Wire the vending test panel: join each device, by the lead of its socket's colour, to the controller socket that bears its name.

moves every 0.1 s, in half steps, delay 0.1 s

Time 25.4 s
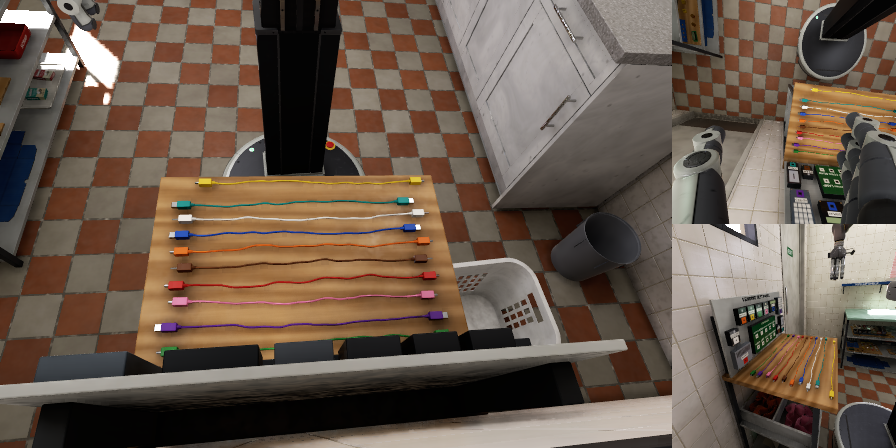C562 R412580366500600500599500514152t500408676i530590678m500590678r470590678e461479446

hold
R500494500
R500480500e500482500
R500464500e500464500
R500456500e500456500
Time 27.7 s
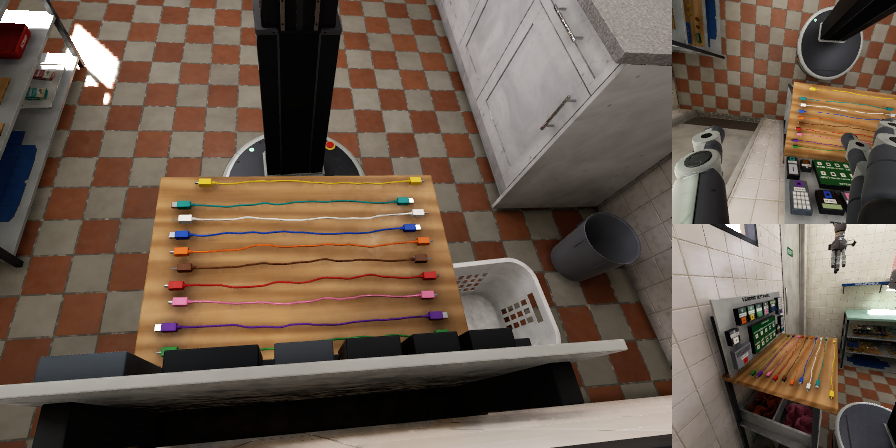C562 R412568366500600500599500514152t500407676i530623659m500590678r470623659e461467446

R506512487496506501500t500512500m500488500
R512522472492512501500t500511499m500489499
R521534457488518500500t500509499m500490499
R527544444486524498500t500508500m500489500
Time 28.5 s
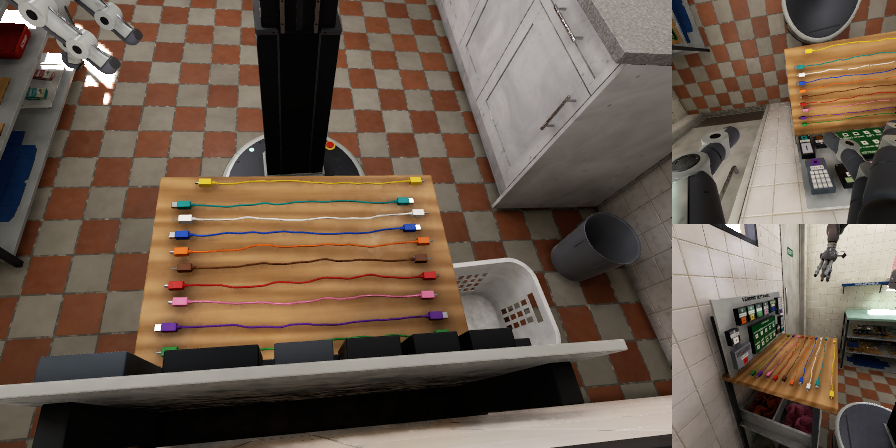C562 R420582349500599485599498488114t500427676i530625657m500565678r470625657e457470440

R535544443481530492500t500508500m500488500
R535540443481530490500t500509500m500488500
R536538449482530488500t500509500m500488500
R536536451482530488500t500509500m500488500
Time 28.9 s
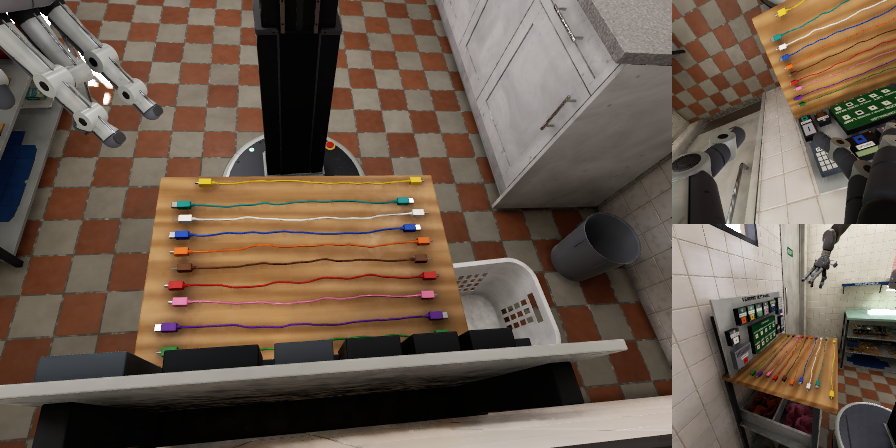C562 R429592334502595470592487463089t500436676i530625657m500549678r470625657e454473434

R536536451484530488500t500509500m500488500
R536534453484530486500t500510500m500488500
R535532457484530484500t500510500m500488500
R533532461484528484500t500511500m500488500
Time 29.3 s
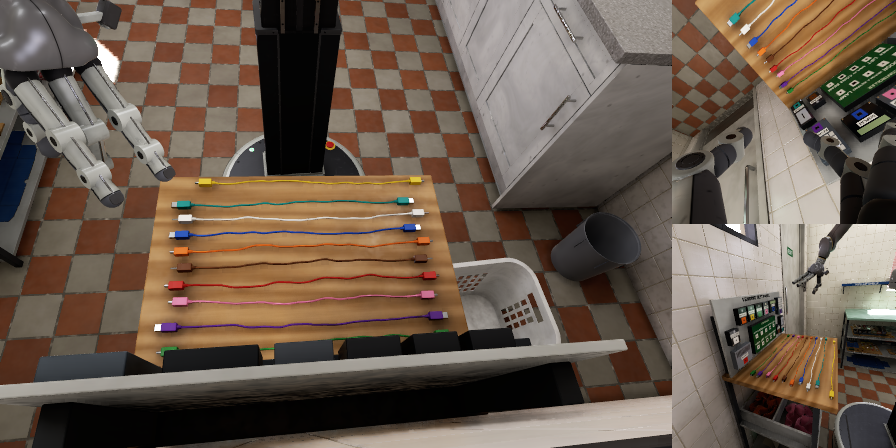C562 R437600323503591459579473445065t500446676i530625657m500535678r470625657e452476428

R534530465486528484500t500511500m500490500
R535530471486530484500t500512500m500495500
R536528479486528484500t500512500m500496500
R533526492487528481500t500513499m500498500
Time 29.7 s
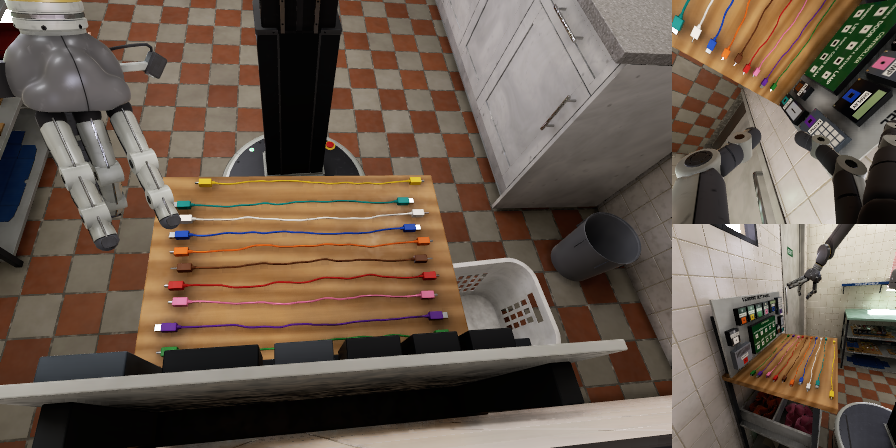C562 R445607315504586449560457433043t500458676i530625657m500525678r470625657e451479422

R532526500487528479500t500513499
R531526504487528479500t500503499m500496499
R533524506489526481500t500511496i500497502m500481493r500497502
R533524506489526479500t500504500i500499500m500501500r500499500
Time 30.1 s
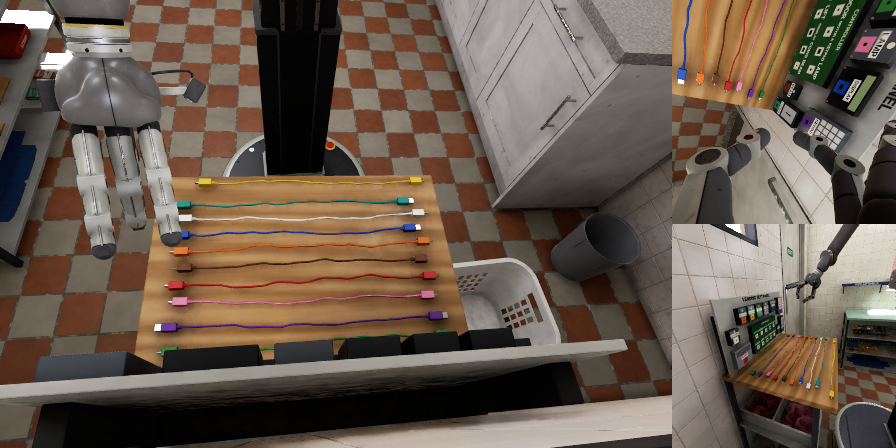C562 R452613315505580440537443426029t500469676i530625657m500521678r470625657e449481420

R533524504489526479500i500501499r500501499
R530524500489526479500t500501502
R532524498489526477500t500501501
R534522496489526477500
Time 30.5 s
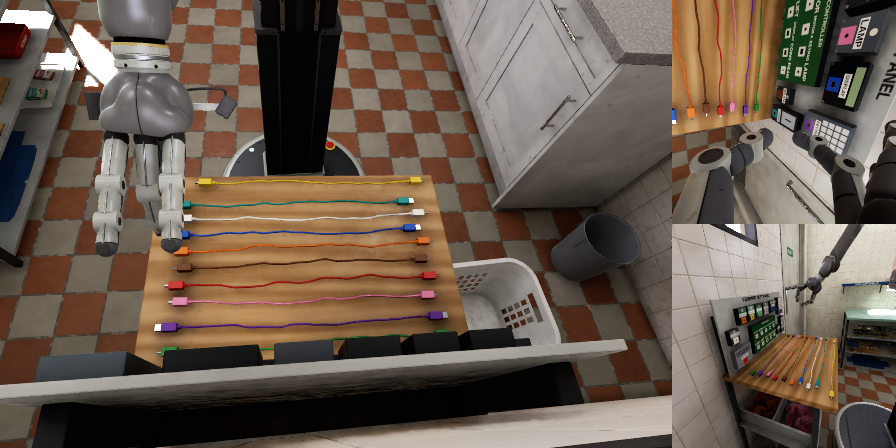C562 R459618315504574433511433426025t500474676i530625656m500522678r470625656e444486418

R532520496489526477500
R534520496489524477500
R533520494489524477500
R533520492491524475500
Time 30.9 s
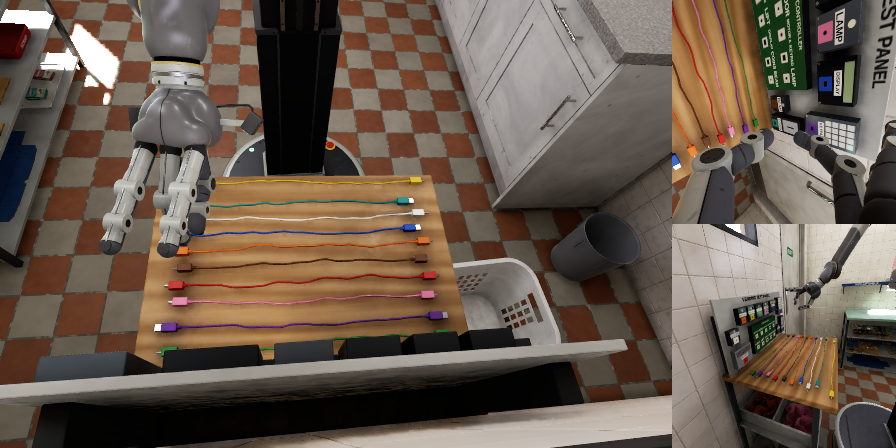C562 R467622314503568427484428433025t500474676i530625656m500523678r470625656e436495416

R533520492491524475500
R533518490489524475500
R533518490489522475500
R535516487489522475500
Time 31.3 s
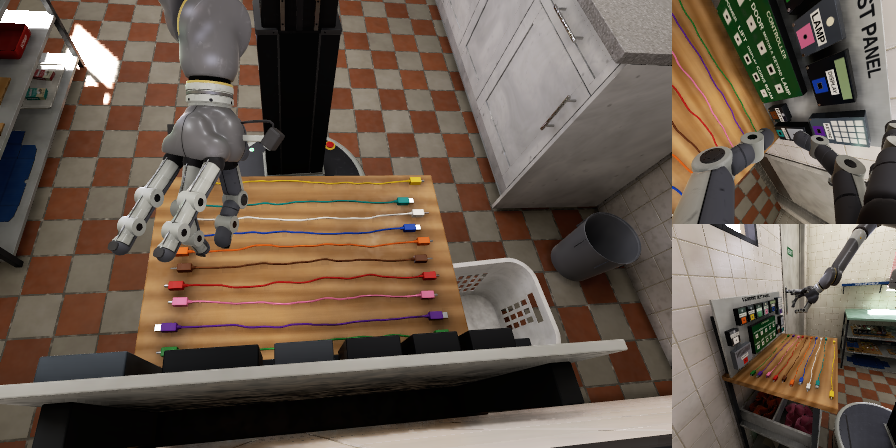C562 R474626311501562421458429444025t500474676i530625656m500523678r470625656e428509413

R535516487489522475500
R535516489488522473500
R535514489488520473500
R535512487488518473500
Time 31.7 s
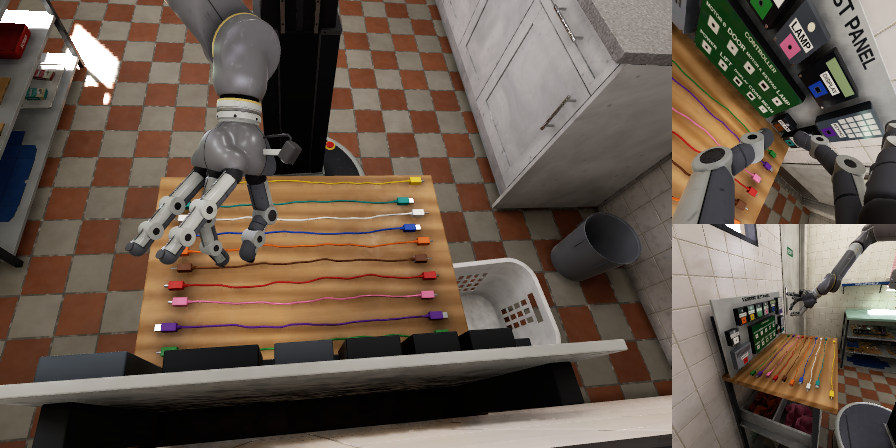C562 R482630309499555416435436459025t500474676i530625656m500523678r470625656e421526411

R537512487486518472500
R537510493486518472500
R536508501486518472500
R538506511486516472500
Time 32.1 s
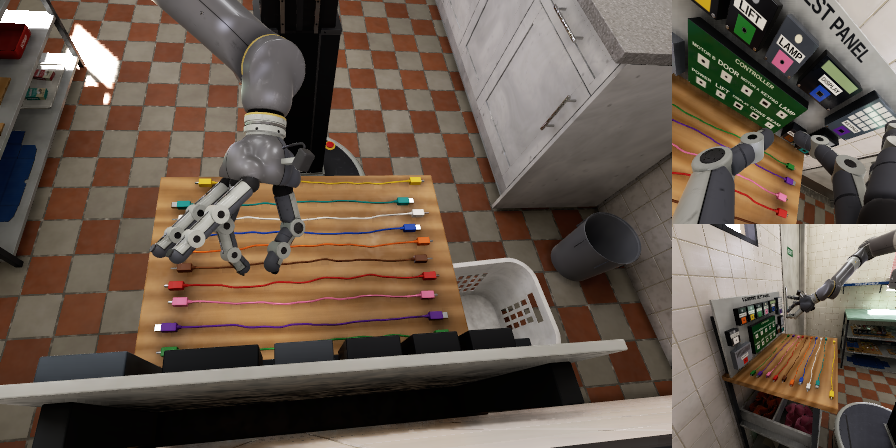C562 R490632306498547412418449475025t500474676i530625656m500523678r470625656e417547409

R539506519486514470500e493606525
R540504527486510468500e497602535
R539502533486508468500
R541500537486508468500
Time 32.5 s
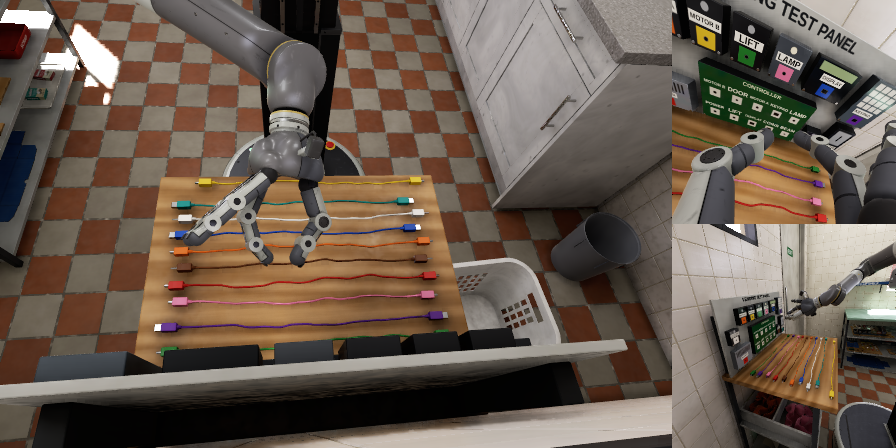C562 R498633311499538408406469488025t500474676i530625656m500523678r470625656e416569414

R543500539488506467500
R539498537488502469500
R537498535488500473500
R528498527491500481500
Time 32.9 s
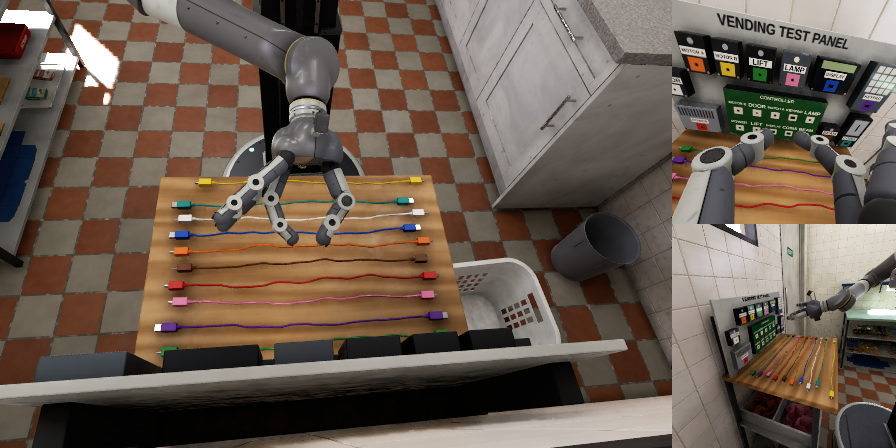C562 R507632319504529404401491494025t500474676i530625656m500523678r470625656e417586423

R518498518496498486500
R509500509499498492500
hold
R500500500
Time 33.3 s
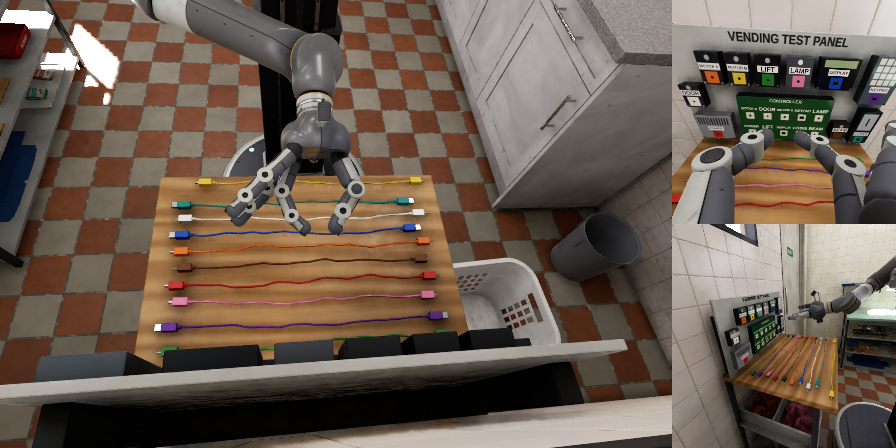C562 R511632323506526404400500493025t500474676i530625656m500523678r470625656e418592427

hold
Rt500502500m500499500
R500500498t500510500m500490500
R499500494t500506498i500498502m500491497r500498502
R500506486502502502500t500501500i500499500m500499500r500499500
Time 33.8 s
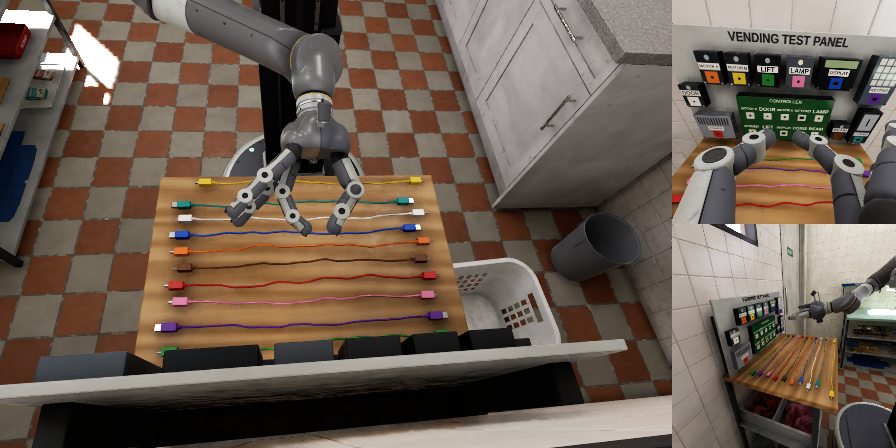C562 R511632323507526404400500493017t500478676i530625656m500519678r470625656e418592427

R501516474506504503500t500504500m500497500
R503532459511506505500t500513495i500498502m500481492r500498502
R503546447517510508500t500500501i500502498m500501501r500502498e527498430
R505558443523512509500t500502499i500504496m500497499r500504496e536484408
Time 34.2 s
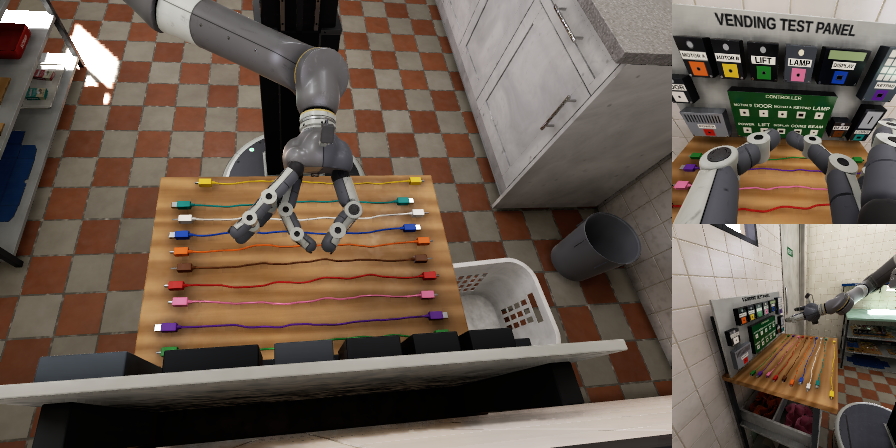C562 R511638315502532405400498497000t500486674i530620661m500508674r470620661e420594422

R504564439525514509500t500511496i500500499m500485494r500500499e546480403
R504566439525514509500t500498501i500504496m500503501r500504496e552484408
R504568441525514509500t500508497i500503498m500489495r500503498e557480410
R505572443527514509500t500496502i500507494m500506503r500507494e561480415
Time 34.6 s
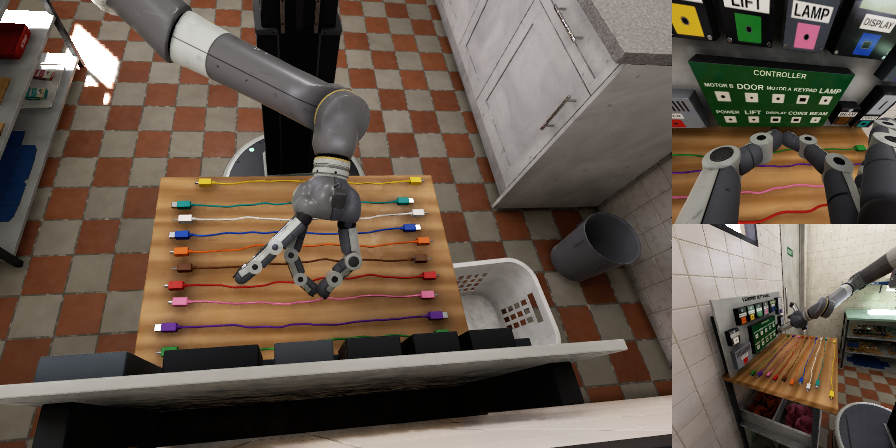C562 R511652302490549413401490506000t500486674i530618662m500508675r470618662e430590401

R505574445527514507500t500502499i500504496m500496499r500504496e570474416
R505574449525514507500t500501500i500494505m500497500r500494505e571474424
R504574453523512507500t500498501i500496503m500505502r500496503e575474430
R503568461521510505500t500498502i500503497r500503497e566486447
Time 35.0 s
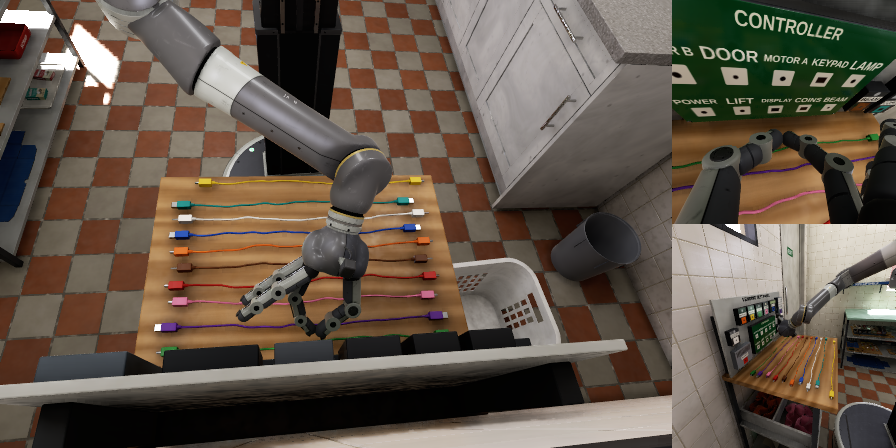C562 R512670290478564426403483514000t500486674i530620661m500507675r470620661e445585383

R502562469518508502500e556510466
R502554482512506500500i500505496r500505496e538522485
R501542492506504501500i500505496r500505496
R502528498i500505496r500505496
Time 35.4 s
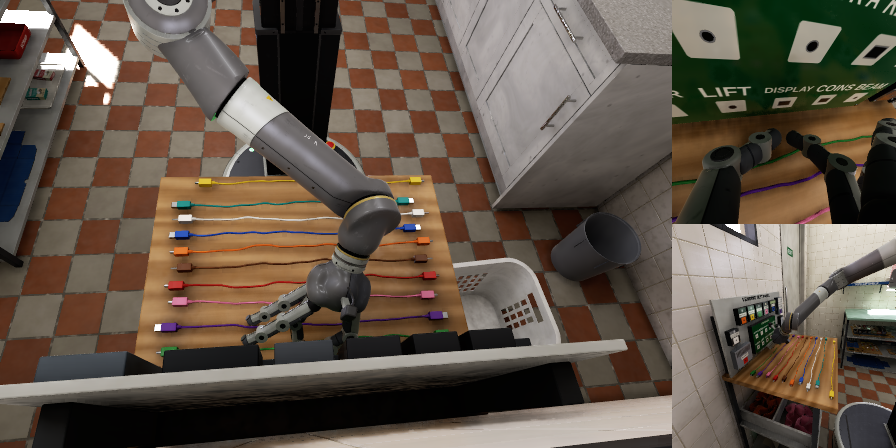C562 R512683284472571435404479518005t500484676i530620661m500513678r470620661e457586375

R500516500e509492493
R500506512e506476487
R497504527e495480495
R496504547e479494509
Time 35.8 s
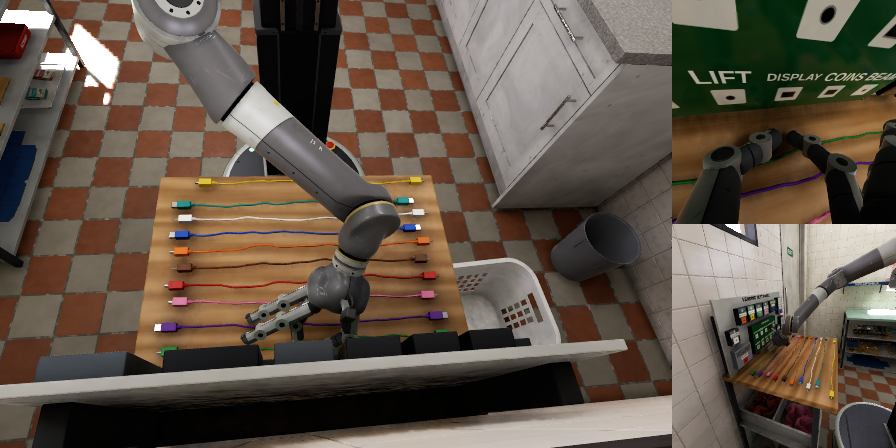C562 R513686285472571435404479518005t500485676i530624657m500513678r470624657e460585373

R494504565t500499500e470502518
R494504573e468504520
R494504573t500498500e469508522
R494502573e471508522
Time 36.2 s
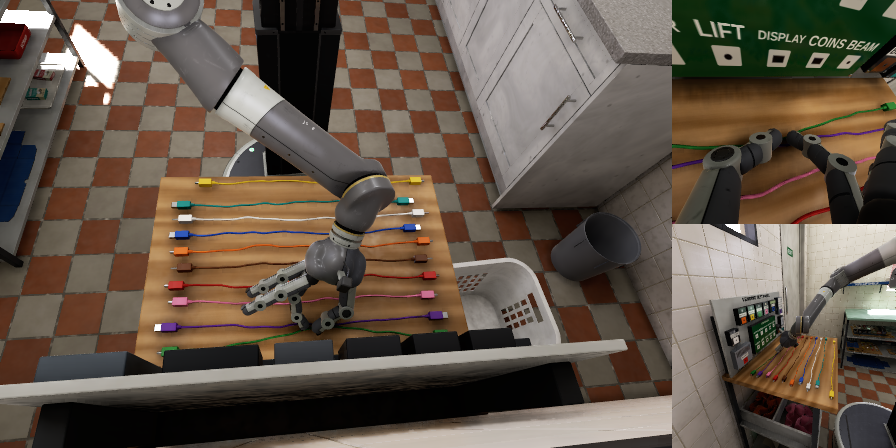C562 R511686299472571435404479518005t500485675i530625657m500513678r470625657e455584376

R496502575e473508522
R496502573t500498501e481494511
R494502573e490480499
R494502573
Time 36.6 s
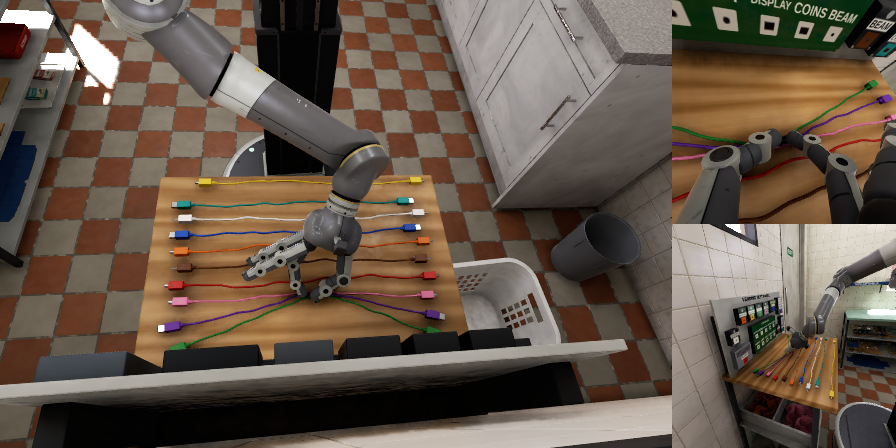C562 R510686313473571435404479518005t500484675i530625657m500513678r470625657e449585380

R494504575
R496504575
R496502573t500497501m500503501
R496492559t500489501m500509501e481512521
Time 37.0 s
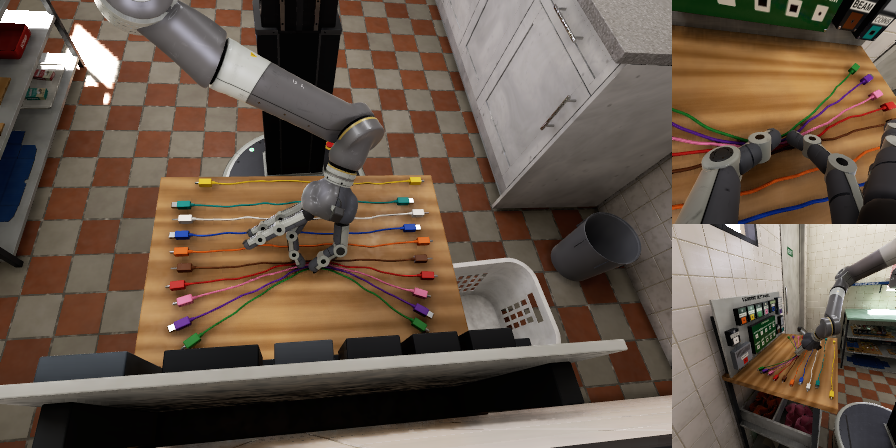C562 R509686331473571435404479518006t500484676i530625657m500513678r470625657e445584383

R497478537t500487500m500509500
R498468514t500490500
R500468498t500497500
R501478494t500501499m500501500
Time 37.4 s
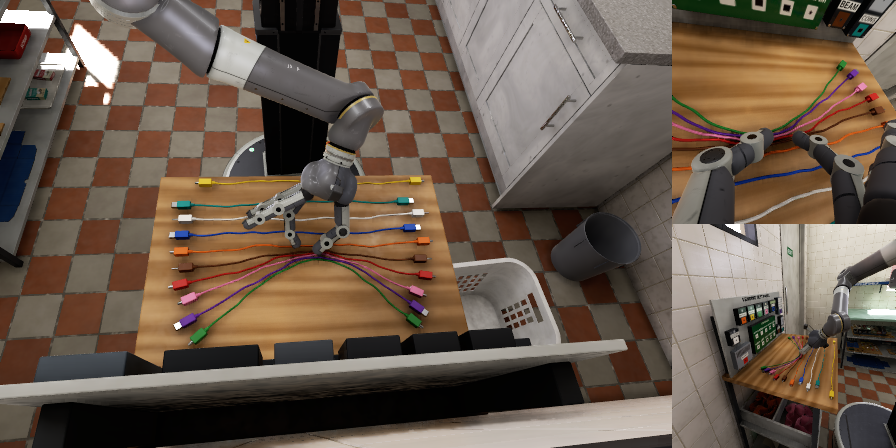C562 R508681338472571435404479518026t500473676i530625657m500522678r470625657e442584386

hold
R500498500
Rt500501500
hold
R502498500500496500500
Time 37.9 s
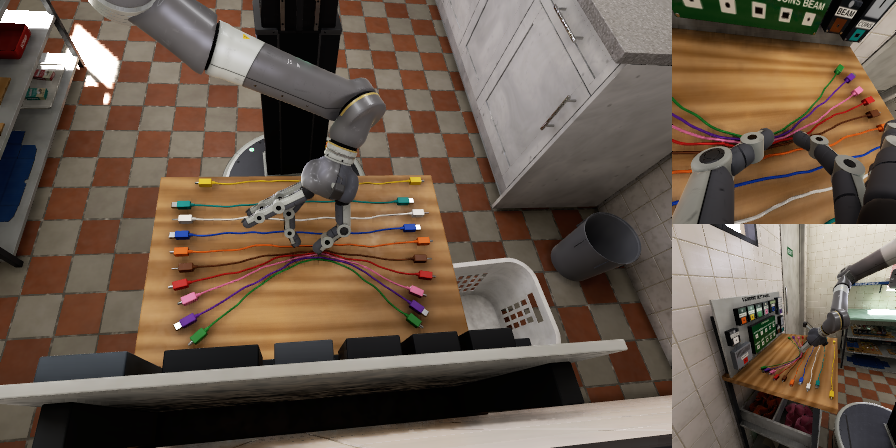C562 R508679337472571436404479518024t500475676i530625657m500522678r470625657e441583385

R504492501500492498500
R512484500499486496500
R524478497501480494500
R543476486501472492500
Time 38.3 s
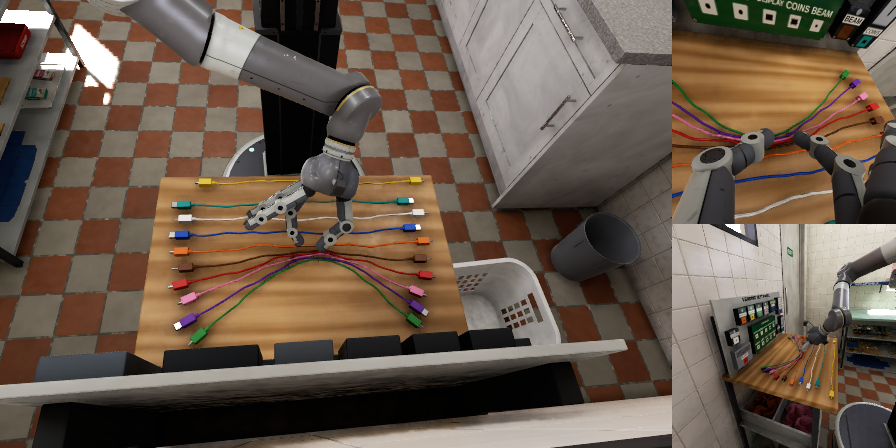C562 R511677337479572433402481510024t500475676i530625657m500522678r470625657e440579385

R557476476501468490500e502452486
R572478466501466490500
R581482459501466490500
R587488452503466490500
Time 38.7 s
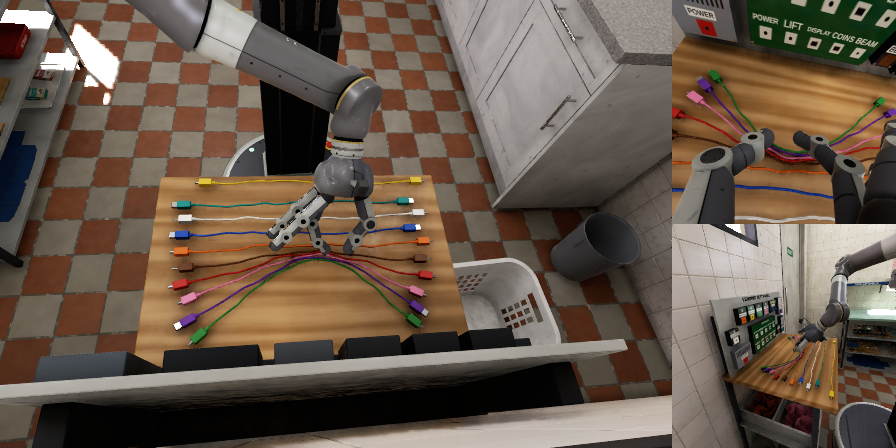C562 R525672331500573431402487486024t500475676i530625657m500522678r470625657e441569381

R586494448503468490500
R582502447503468490500
R576508448505466489500e531480478
R562512453505468489500
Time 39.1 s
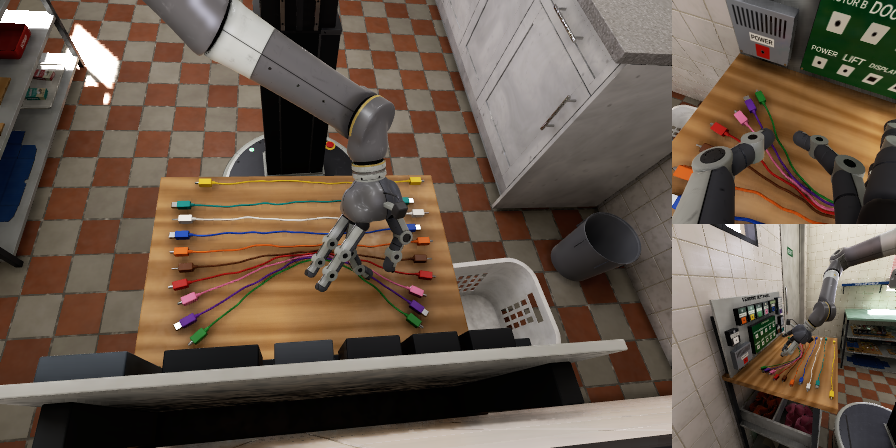C562 R542671321519573434406494466024t500475676i530625657m500522678r470625657e450561373

R545514460503472492500
R529512472503478494500
R514510484503484496500
R505506491
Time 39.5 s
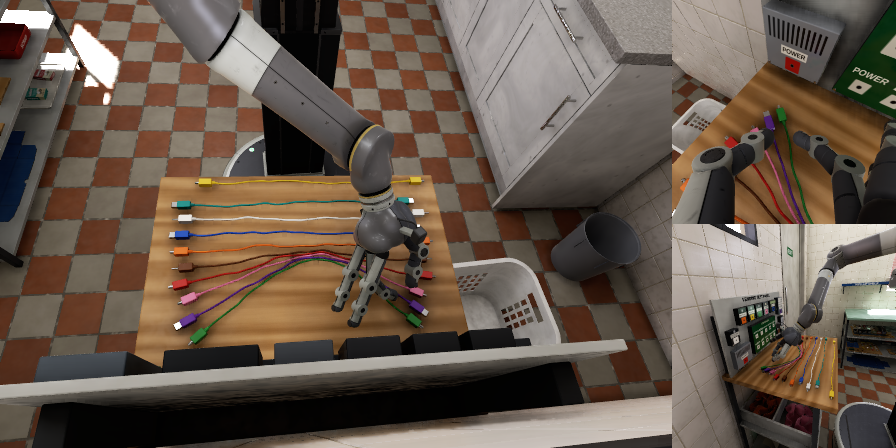C562 R553674313536573443415500447024t500475676i530625657m500522678r470625657e456559370

R499502496500498498500
hold
hold
R505502495t500501500m500499500
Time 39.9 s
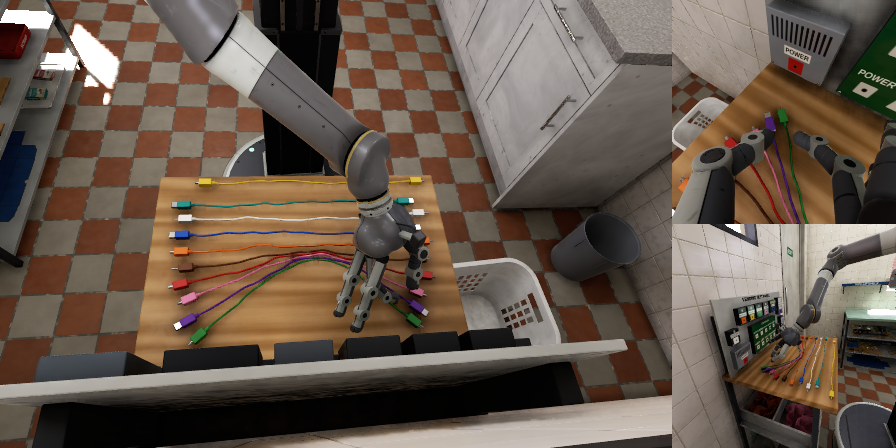C562 R554675312539573444417501444024t500475676i530625657m500522678r470625657e456559370

R511506489498500502500t500505500m500496500
R515512480495502505500
R521518473493504505500t500505500m500496500
R524520471493504505500t500505500m500495500
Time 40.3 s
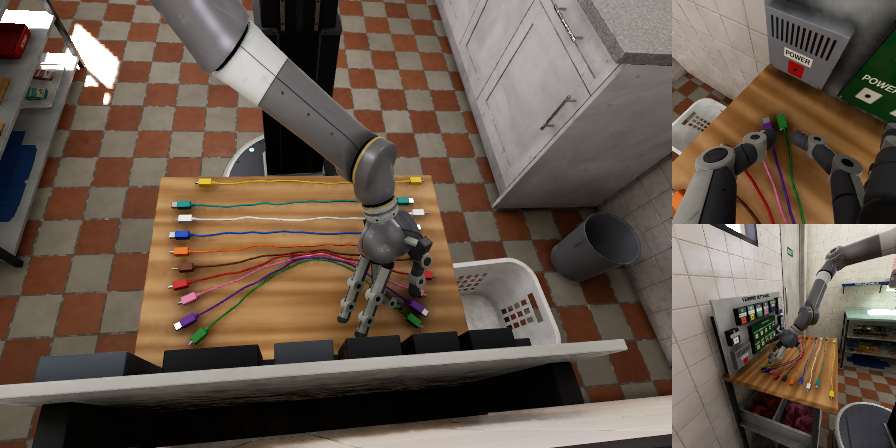C562 R556676309538573443417499444019t500478676i530625657m500520678r470625657e459560368

R522520469493502505500t500505500
R519520475495502505500t500505500m500495500
R512520484496502503500t500505500m500495500
R505520491t500505500m500495500
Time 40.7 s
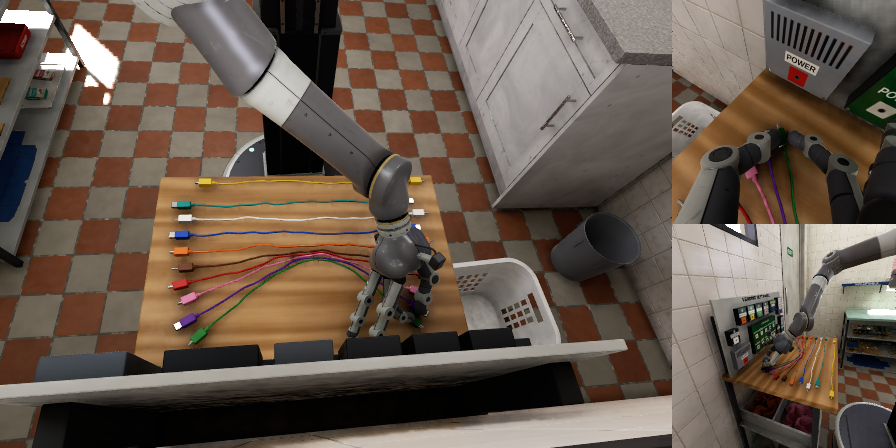C562 R561682302534571438416493446007t500484676i530625657m500514678r470625657e467566365

R501518496498500502500t500505500m500495500
R500514500t500505500m500495500
R500508502t500501500m500499500
R494506501t500505498i500498502m500491496r500498502
